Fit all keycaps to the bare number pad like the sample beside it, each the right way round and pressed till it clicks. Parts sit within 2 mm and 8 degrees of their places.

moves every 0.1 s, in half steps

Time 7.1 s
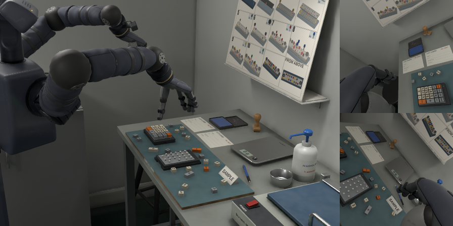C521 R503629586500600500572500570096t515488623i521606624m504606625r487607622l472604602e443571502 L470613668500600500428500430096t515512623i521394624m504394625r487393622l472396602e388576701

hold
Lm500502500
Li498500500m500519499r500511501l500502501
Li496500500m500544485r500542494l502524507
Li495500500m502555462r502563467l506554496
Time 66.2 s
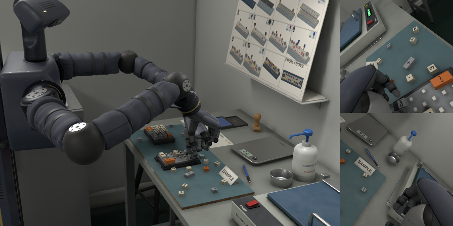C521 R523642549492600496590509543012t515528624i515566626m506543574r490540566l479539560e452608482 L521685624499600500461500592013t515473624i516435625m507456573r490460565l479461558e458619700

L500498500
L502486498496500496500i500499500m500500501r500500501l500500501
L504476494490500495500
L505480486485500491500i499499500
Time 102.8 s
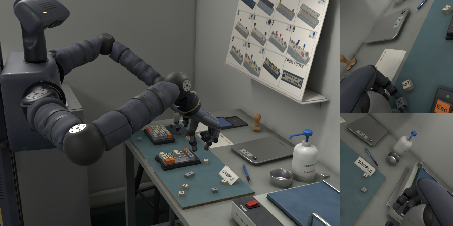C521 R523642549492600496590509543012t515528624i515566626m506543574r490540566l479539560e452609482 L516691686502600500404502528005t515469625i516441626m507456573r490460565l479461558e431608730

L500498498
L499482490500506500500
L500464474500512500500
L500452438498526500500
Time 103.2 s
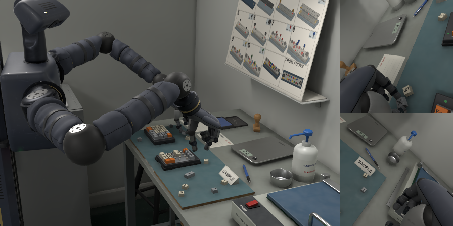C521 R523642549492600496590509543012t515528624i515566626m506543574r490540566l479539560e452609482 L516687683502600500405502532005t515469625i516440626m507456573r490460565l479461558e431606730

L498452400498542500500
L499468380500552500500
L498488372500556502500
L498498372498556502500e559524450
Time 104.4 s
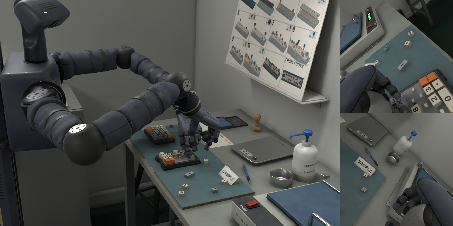C521 R523642549492600496590509543012t515528624i515566626m506543574r490540566l479539560e452609482 L515683627499600497461502592005t515469625i516440626m507456573r490460565l479461558e455616706

hold
L500506500502498500500
L502512500504498500500t501498500i500501500
L502510500t500499500
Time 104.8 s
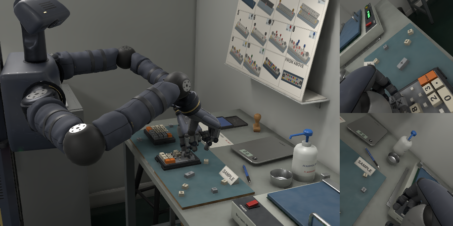C521 R523642549492600496590509543012t515528624i515566626m506543574r490540566l479539560e452609482 L515684627499600499460501592005t515469625i515440626m507456573r490460565l479461558e455616706

L500506500t500501500i500499500
Lt500502500i500498500
Lt500504500i500496500
Lt500505500i499495500
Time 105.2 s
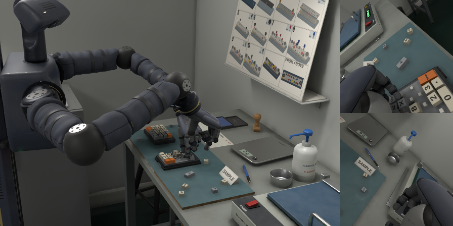C521 R523642549492600496590509543012t515528624i515566626m506543574r490540566l479539560e452609482 L515685627500600499460501592010t515472625i516438626m507456573r490460565l479461558e455616706

Lt500503500i499492500m500500501r500500501l500500501
Li499493499
hold
L500498500i500500499m500500501
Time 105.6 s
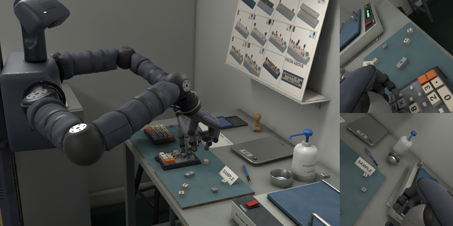C521 R523642549492600496590509543012t515528624i515566626m506543574r490540566l479539560e452609482 L515685627499600499460501592015t515474625i515431625m507456574r490460566l479461559e455616706

L502486498496498498500i500502500
L504476494490498495500
L507480488485500491500
L509492481483500491500
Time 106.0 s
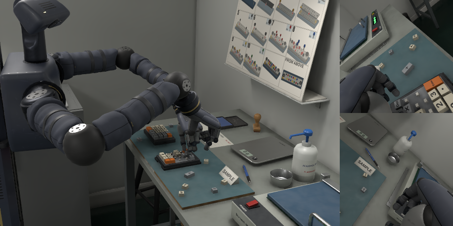C521 R523642549492600497590509543012t515528624i515566626m506543574r490540566l479539560e452609482 L516681625503600493460508591014t515474625i515433625m507457574r490460566l479461559e454617707

L507502484488500493500
L503508492
L500516498
L498522502
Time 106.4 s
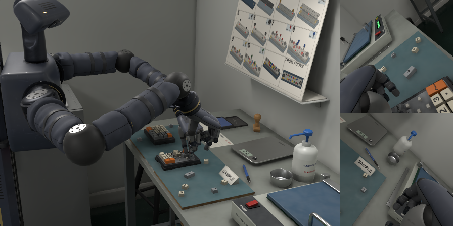C521 R523642549492600496590509543012t515528624i515566626m506543574r490540566l479539560e452609482 L517682623507599487460514591014t515474625i515433625m507457574r490460566l479461559e454620708

L498532506e498514500
L498542506e500516498
L498542504t500502500
hold
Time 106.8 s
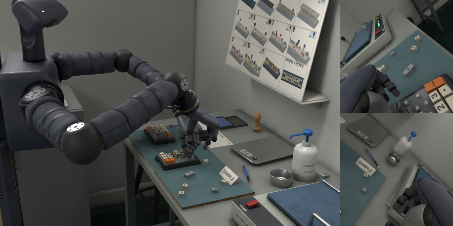C521 R522641549493600496590508543012t515528624i515566626m506543574r490540566l479539560e452609482 L517683624507599487460514590010t515470623i515433625m507457574r490460566l479461559e453620708

Lt499505501
Lt499506502
L498534500t499507503
L498514500t499508503
L500494504t499505503i500502500
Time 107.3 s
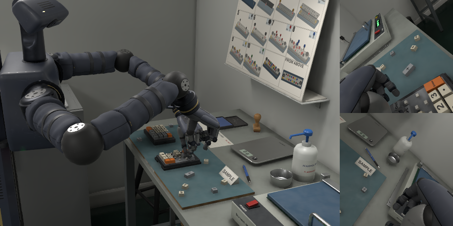C521 R522641549492600496590508543012t515528624i515566626m506543574r490540566l479539560e452609482 L517683624506599488460513591010t515469623i515433625m507457574r490460566l479461559e454620708

L502486526500492502500t500505501
L501482556502480502500t500501500i500502500m500500499r500500499
L502486594504464502500t500498500i500501500m499500500r500500501e463452548
L504494622506454504500e453446555
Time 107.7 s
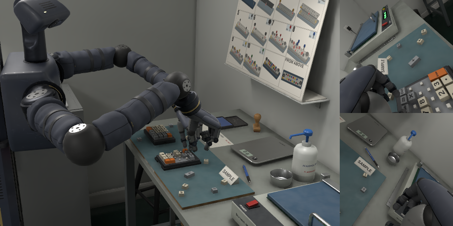C521 R523642549492600497590509543012t515528624i515566626m506543574r490540566l479539560e452609482 L518680635506599491447511584012t515473624i515435625m506457574r490460565l479461559e449614714

L507502638506448506500t500499500m500500501e445450555
L507508638506448506500e451462545
L506518632506450506500e456476537
L507526618506456506500e466490528
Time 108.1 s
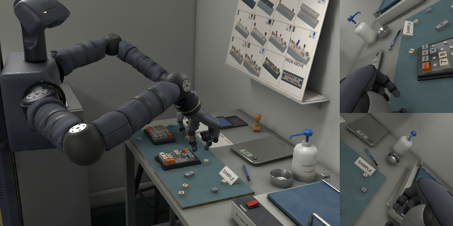C521 R523642549492600496590509543012t515528624i515566626m506543574r490540566l479539560e452609482 L519682665505600497419505559011t515472624i515435625m506457574r490460566l479461559e438606725

L505528586504468506500e481496515
L503522552502480504500e489500509
L501512524
hold
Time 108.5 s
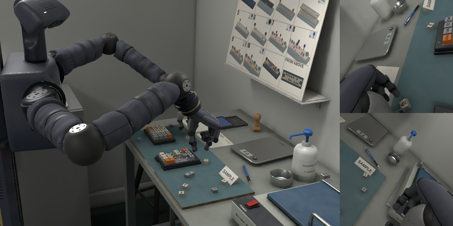C521 R523642549492600496590509543012t515528624i515566626m506543574r490540566l479539560e452609482 L519687678502600499411502545011t515472624i515435625m507457574r490460566l479461559e435606727

hold
hold
L502514498500498500500
L502526498t500496500i500504500
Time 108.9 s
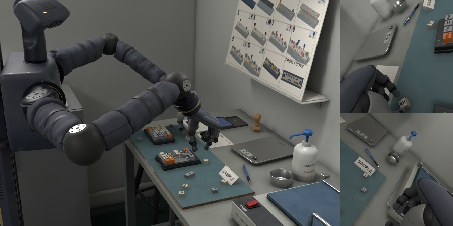C521 R523642549492600496590509543012t515528624i515566626m506543574r490540566l479539560e452609482 L520689678502600500410502544011t515472624i515435625m507457574r490460566l479461559e435607727

L502524500t500495500
Li500505500
L500502500t500496500i501505500
Lt500499500i500501500
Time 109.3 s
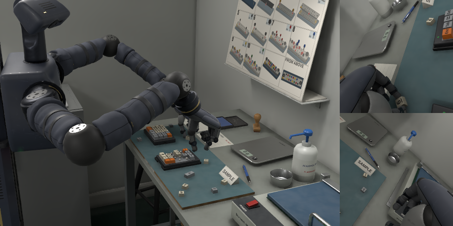C521 R523642549492600496590509543012t515528624i515566626m506543574r490540566l479539560e452609482 L520691678502600500410502544005t515468625i516439626m506457575r490460566l479461559e436608726

Lm500500499r500500499
Ll500500499
Lm500500498r500500498
hold
L498498496500502500500
L493482478500510500500
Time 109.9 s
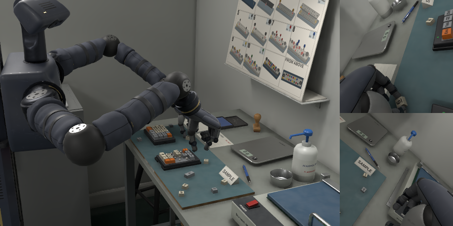C521 R523642549492600496590509543012t515528624i515566626m506543574r490540566l479539560e452609482 L520691677502600500410502545005t515468625i515439626m507456573r490460565l478461558e436608726

L489464455500518500500t500498499i500502499
L481452423500530502500
L473452393500540502500e523484479
L471468382498546502500e534490468
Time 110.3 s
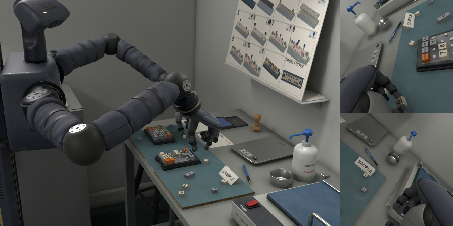C521 R523642549492600496590509543012t515528624i515566626m506543574r490540566l479539560e452609482 L516682662501600499422501562005t515468624i515439625m507456573r490460564l478461558e439605724

L471488380498546502500
L469498380498546502500
L471500384500546502500
L474500397500540502500e543520451
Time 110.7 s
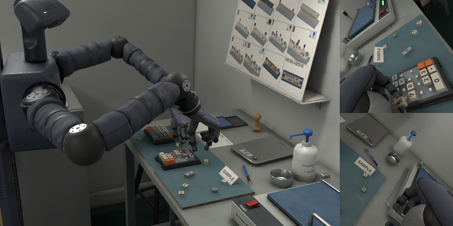C521 R523642549492600496590509543012t515528624i515566626m506543574r490540566l479539560e452609482 L510680639500600499444501583005t515468624i515439625m507456573r490460564l478461558e448608715

L479502417498532502500e535516456
L487508449498520500500
L493516476500510500500
L498510492
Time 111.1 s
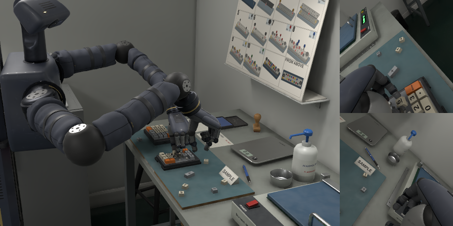C521 R523642549492600497590509543012t515528624i515566626m506543574r490540566l479539560e452609482 L506682624498600499462500593005t515468624i515439625m507456573r490460564l478461558e453611708

hold
hold
hold
L500506500
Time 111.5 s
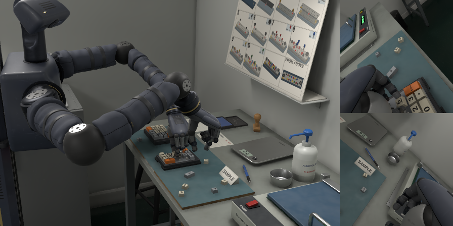C521 R523642549492600497590509543012t515528624i515566626m506543574r490540566l479539560e452609482 L506683624498600499462500593005t515468624i515439625m507456573r490460564l478461558e454611708

L500512500500498500500t501498500i500501500
L500512500t500499500
L500508500t500501500i500499500
Lt500503500i500498500
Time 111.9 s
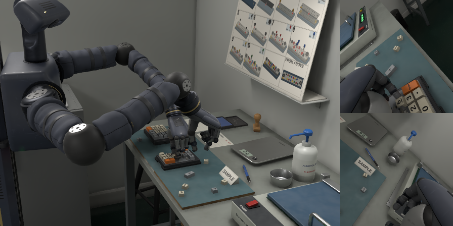C521 R523642549492600496590509543012t515528624i515566626m506543574r490540566l479539560e452609482 L506685624498600499462500592005t515468624i515439625m507456573r490460564l478461558e454612707

Lt500504500i500496500
Lt500504500
hold
Lt500503500
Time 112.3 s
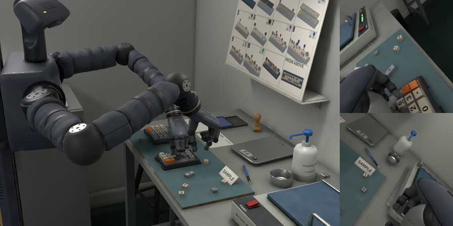C521 R523642549492600496590509543012t515528624i515566626m506543574r490540566l479539560e452609482 L506685624498600499462500592011t515472624i516435625m507456573r490460564l478461558e454612707

hold
L500496500500500498500i500499500
L502486498496500496500m500500501r500500501l500500501
L504476494490500495500i499498500
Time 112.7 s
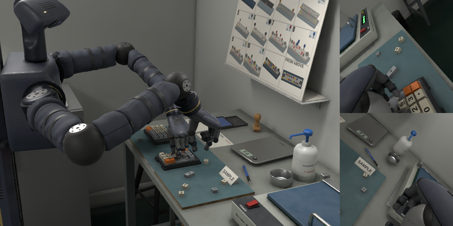C521 R523642549492600497590509543012t515528624i515566626m506543574r490540566l479539560e452609482 L506683623500600497462503592013t515473624i516434625m507456573r490460565l478461559e454612708

L505482488485500491500r500500501
L509492483483500491500m500500501
L507502486488500493500
L503508492
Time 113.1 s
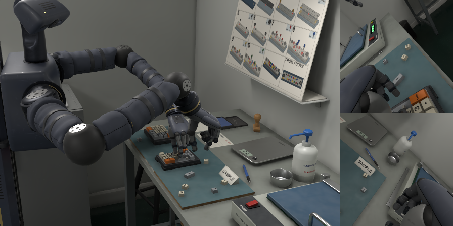C521 R523642549492600496590509543012t515528624i515566626m506543574r490540566l479539560e452609482 L508681620505599488462513592014t515473624i515433625m507456574r490460566l478461559e452616710

L500514500
L498522502
L498530506e498512502
L498540506t500501501e498516502
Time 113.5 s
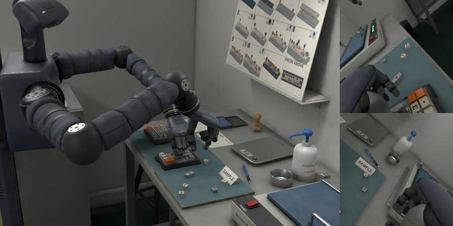C521 R522641549492600496590508543012t515528624i515566626m506543574r490540566l479539560e452609482 L508683620507599487462514591012t515472623i515433625m507456574r490460566l478461559e452617710

Re500498500 L500542504500500502500e500518500
Lt499504502
Lt498506502
Lt498507503
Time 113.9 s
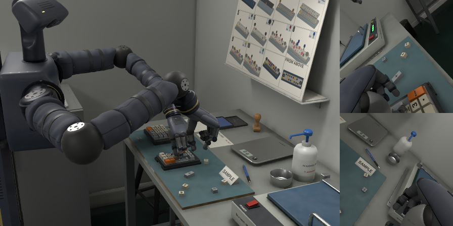C521 R522641549492600496590508543012t515528624i515566626m506543574r490540566l479539560e452609482 L508683621507599488462514591009t516469623i515433625m507456574r490460566l478461559e452616710

R506506500 L498534500t497508503
R500524508500506500500 L498516500t497509503
R493550518500514500500 L498496504t498505502i500502500
R482580533500524500500 L495484522500492500500t500503501m500500499l501500500
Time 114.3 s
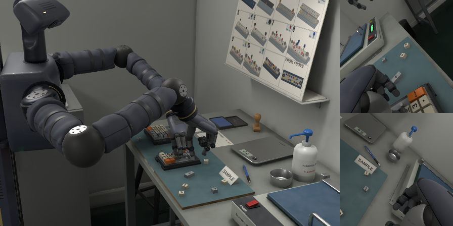C521 R521649551492600497593508536012t515528624i515566626m506543574r490540566l479539560e452610482 L508682621505599488461513591012t514472625i515434625m507456574r490460566l478461559e452616710

R471602546500532498500 L487472547502480500500t500502500m499500500
R465614554500536498500 L477456580504466502500t500499500e453426549
R465614552500538498500 L470446604506456504500t500499500e433414558
R469610548500536498500 L469442614506452506500e420424561
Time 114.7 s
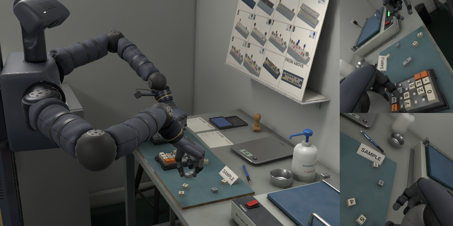C521 R514673562493600499599508511012t515528624i515566626m506543574r490540566l479539560e458614485 L503673640506600493439509578011t515472625i515435625m506457574r490460566l479461559e442602720

R473600544502532498500 L469444616506452508500e412442560
R480572531502524498500 L469444618506450508500e409460554
R485544519500514498500 L469442618506450508500e405470550
R493520508 L469440618507452510500e406478542
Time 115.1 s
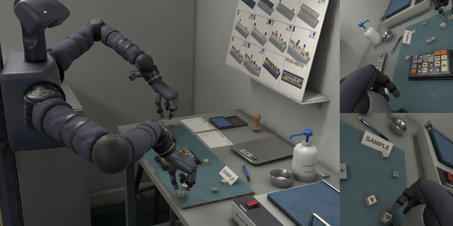C521 R510687568494600500600506496012t515528624i515566626m506543574r490540566l479539560e466620492 L496661665503600498414503551011t515472625i515435625m506457574r490460566l479461559e422593732

R498506502500502500500 L469442620507452512500e410486536
L469442620505450512500e412494532
L469442620505450510500e417500525
L471446614505454510500e429506518
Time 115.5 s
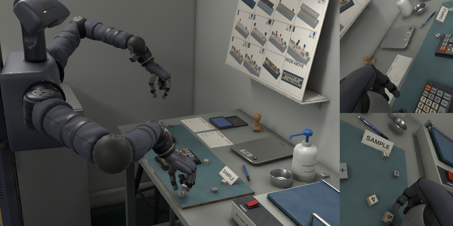C521 R510687568494600500600506496012t515528624i515566626m506543574r490540566l479539560e466620492 L489648690496600501402496518011t515472625i515435625m506457574r490460566l479461559e403592739

L474452602503458510500e443508514
L481464575502470508500e464504506
L489478545502482506500
L495490522502492504500
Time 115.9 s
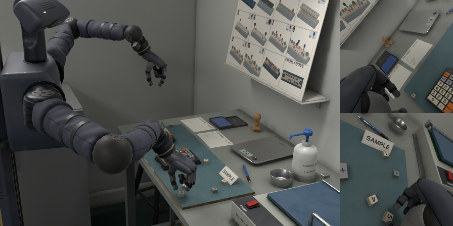C521 R510687568494600500600506496012t515528624i515566626m506543574r490540566l479539560e466620492 L486642704492600500400492498011t515472625i515435625m506457574r490460566l479461559e394593741

hold
hold
L500500500500500500500
R500502500
R500514500500498500500
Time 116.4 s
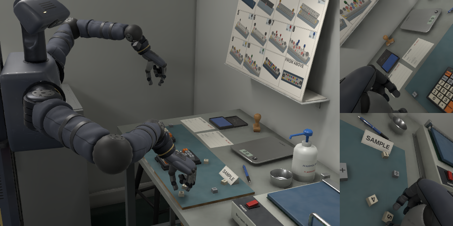C521 R510687568494600500600506496012t515528624i515566626m506543574r490540566l479539560e466620492 L486642704492600500400492498011t515472625i515435625m506457574r490460566l479461559e394593741

R500524498t500504500i501495500
R500520498t500505500i501494500
R500510500i501494500
Rt499504500i500494500
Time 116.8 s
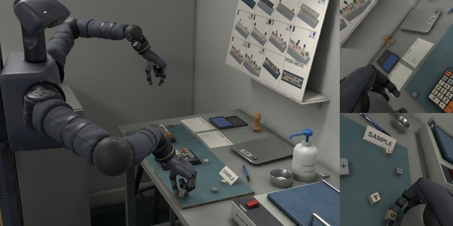C521 R510691568494600500600506497005t515532625i516561626m506543574r490540566l479539560e466621492 L486642704492600500400492498011t515472625i515435625m506457574r490460566l479461559e394593741

Rt500501499i500498499r500500499l500500499
Rm500500499
Rm500500498 Li501500500
Rt500501500r500500499l500500499
hold
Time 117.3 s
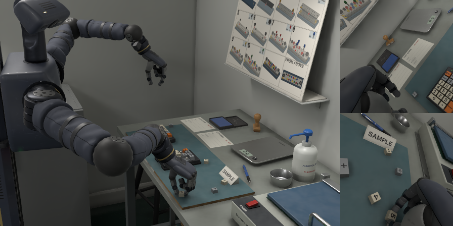C521 R510691568494600500600506497006t515531624i516560625m506544573r490540565l479539559e466622493 L486642704492600500400492498011t515472625i516435625m506456574r490460566l479461559e394593741

R500496502500496500500 Li499500500
R499482516500484500500r500500499
R496464532500470500500
R494452559502448500500e511476509
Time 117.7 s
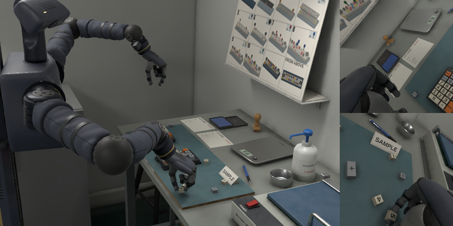C521 R510687571494600499599506508006t515531624i516560625m506544573r490540564l479539558e467620493 L486642704492600500400492498011t515472625i515435626m506456574r490460566l479461559e394593741

R493452577502430502500e519470517
R491470585500422502500 L500500500
R491488587502420500500
R491498587502420500500
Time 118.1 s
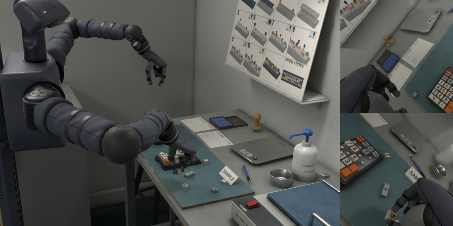C521 R508680589494600496580507559006t515531624i516560625m506544573r490540564l479539558e472616498 L486642704492600500400492498011t515472625i515435626m506456574r490460566l479461559e394593741

R491500587502420502500
R491500587502420502500
R491500587502420500500e546496569
R491500587502420500500
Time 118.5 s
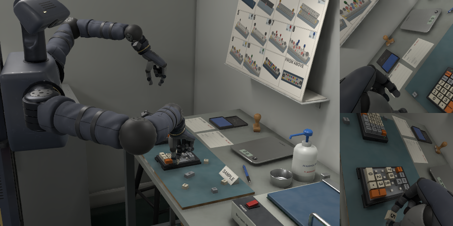C521 R506680607496600494534507594006t515531624i516560625m506544573r490540564l479539558e481615511 L486642704492600500400492498011t515472625i515435626m506456574r490460566l479461559e394593741

R491500587500420502500
R491500581500424502500
R490500573502432500500
R493508553502450500500
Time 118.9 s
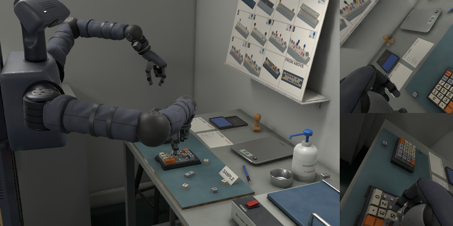C521 R505680624499600492480507598006t515531624i516560625m506544573r490540564l479539558e489620530 L486642704492600500400492498011t515472625i515435626m506456574r490460566l479461559e394593741

R496516530502468500500
R499512512
R498506502500496500500
R500500500
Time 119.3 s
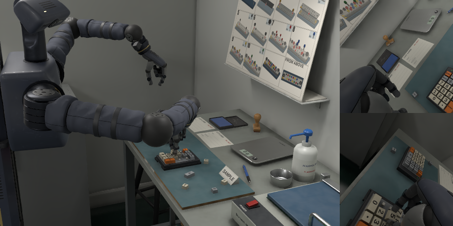C521 R504683629499600493465506594006t515531624i516560625m506544573r490540564l479539558e491623536 L486642704492600500400492498011t515472625i515435626m506456574r490460566l479461559e394593741

hold
R500500500
R500502500498500498500
R498506500
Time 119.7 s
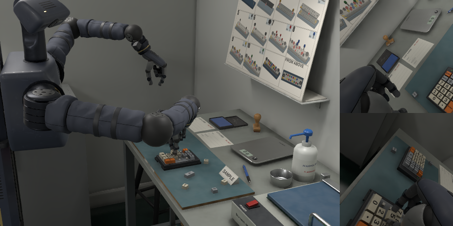C521 R504683629499600493465507594006t515531624i516560625m506544573r490540564l479539558e491623537 L486642704492600500400492498011t515472625i515435626m506456574r490460566l479461559e394593741

R498506500t500501500i500499500
Rt500499500i500501500
Rt500498500i500502500
Rt500496500i500504500
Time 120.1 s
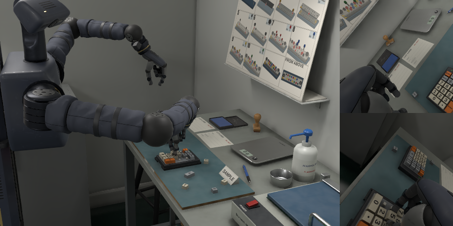C521 R504684629500600492465508593007t515530625i516561625m506544573r490540564l479539558e491623537 L486642704492600500400492498011t515472625i515435626m506456574r490460566l479461559e394593741

Rt500496500i499505500
Ri499505500m500500501r500500501l500500501
Rt500499500
Rm500500501r500500501
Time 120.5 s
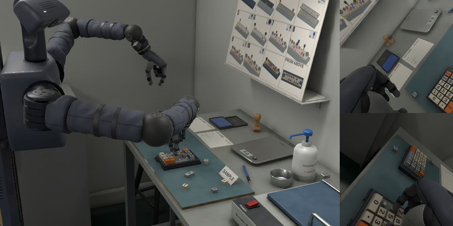C521 R504684629500600492465508593013t515526625i515565625m506544573r490540565l479539559e491623537 L486642704492600500400492498011t515472625i515435626m506456574r490460566l479461559e394593741

R500498500r500500501
R500490502508500502500i500501500
R498484506518500503500e495508478
R495486512526500506500e492518474
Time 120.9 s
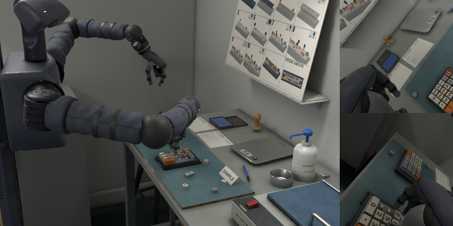C521 R504682630499600498465502594014t515526625i515567625m506544574r490540566l479539559e490624535 L486642704492600500400492498011t515472625i515435626m506456574r490460566l479461559e394593741

R493492518531500508500
R497502514522500505500
R498508508510500501500
R500516502
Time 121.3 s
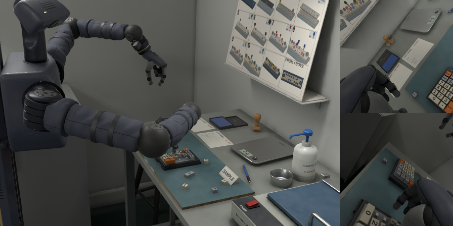C521 R503682633496599514465486593014t515526625i515567625m506544574r490540566l479539559e489629532 L486642704492600500400492498011t515472625i515435626m506456574r490460566l479461559e394593741

R500522498
R502528496
R502538494
R502538496
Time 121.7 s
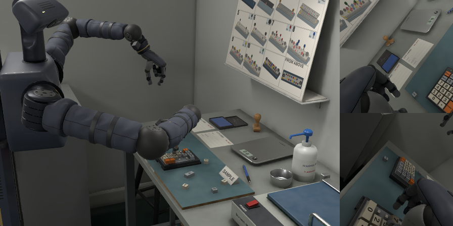C521 R503683632497599514466486593010t516530623i515567625m506544574r490540566l479539559e488631532 L485641704492600501400492498011t515472625i515435626m506456574r490460566l479461559e394593741

hold
R498536500t499494502
Rt498493502
R496532500t498492502
R496514500t497491503
